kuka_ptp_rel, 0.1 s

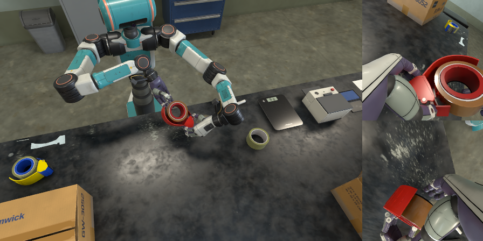R joints 106 22 -81 124 63 -79 -99, 492 99 163, 86 48 -18, -23 3 -97, 93, tips 15 -12 121, 21 106 118, 4 108 122, -12 108 118, -28 104 97. L joints 84 36 -53 55 120 -101 4, 579 169 115, -74 -43 -52, -62 74 27, 50, tips 14 -14 123, 20 -79 123, 3 -80 123, -13 -74 119, -28 -75 108. Torso joints 282. Camera 1098 -23 946, -54 16 -83, 26 97 2

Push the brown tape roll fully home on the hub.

R: PTP_REL {A1 -0.09, A2 -0.09, A3 -0.09, A4 -0.24, A5 -0.13, A6 0.12, A7 -0.14}
R: SET_thumb({thumb_x -0.1, thumb_y 3.1, thumb_z 0.5})
R: SET_index({index_x 0.0, index_y -2.5, index_z 1.0})
R: SET_middle({middle_x 0.0, middle_y -3.0, middle_z 0.5})
R: SET_ring({ring_x 0.0, ring_y -3.0, ring_z 0.5})
R: SET_little({little_x 0.0, little_y -2.4, little_z 1.7})
L: PTP_REL {A1 -0.03, A2 0.07, A3 0.03, A4 0.10, A5 0.02, A6 0.02, A7 0.03}
L: GRIP(35.2)
